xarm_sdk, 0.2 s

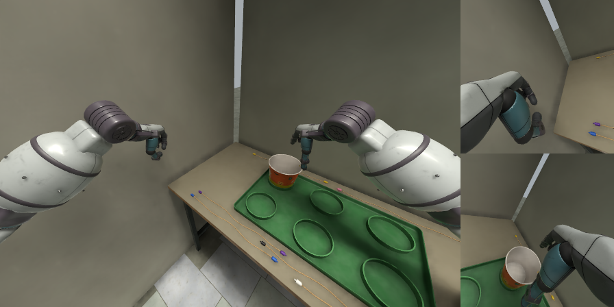R 743 -278 1055, 17 0 -98, 98 0 17, 86, tips 22 -14 152, 22 129 153, 8 54 94. L 741 282 1054, 17 1 -99, -99 0 -17, 10, tips 24 -37 133, 26 -80 135, 9 -55 93. Base. Head 0 35. Camera 223 0 1412, 82 0 -57, 0 -100 0
right.set_servo_cartesian([742.6, -278.0, 1054.5, 170.1, 0.2, 90.1])
right.set_gripper_position(611)
right.move_thumb(21.5, -14.2, 151.7)
right.move_index(22.0, 129.3, 152.9)
right.move_middle(8.5, 54.3, 93.5)
left.set_servo_cartesian([740.7, 282.0, 1054.3, -170.1, 0.3, -90.0])
left.set_gripper_position(71)
left.move_thumb(24.3, -36.8, 133.0)
left.move_index(26.3, -79.7, 135.3)
left.move_middle(8.6, -54.5, 93.0)
base.move(0.0, 0.0, 0.0)
head.move(0.1, 35.0)

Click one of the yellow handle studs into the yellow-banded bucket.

right.set_servo_cartesian([744.5, -277.4, 1057.1, 170.1, 0.0, 89.6])
right.set_gripper_position(609)
right.move_thumb(21.9, -13.4, 151.6)
right.move_index(21.7, 128.0, 153.3)
right.move_middle(8.2, 54.4, 93.6)
left.set_servo_cartesian([740.6, 281.0, 1053.9, -170.1, 0.3, -90.2])
left.move_thumb(24.3, -36.7, 133.0)
left.move_index(26.2, -79.8, 134.7)
left.move_middle(8.6, -54.6, 93.1)
